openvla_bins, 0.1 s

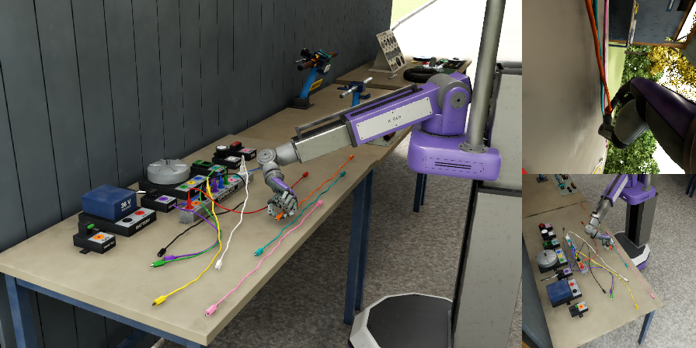R 56 140 1784, -35 81 -47, 88 12 -46, 0, tips 18 34 105, 19 60 104, 7 32 72, -8 28 66, -17 31 58. Base. Camera 805, 1 -93 -37

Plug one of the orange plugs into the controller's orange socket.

128 128 128 128 128 128 0 128 128 128 128 128 128 128 128 128 127 128 129 128 128 129 128 128 128
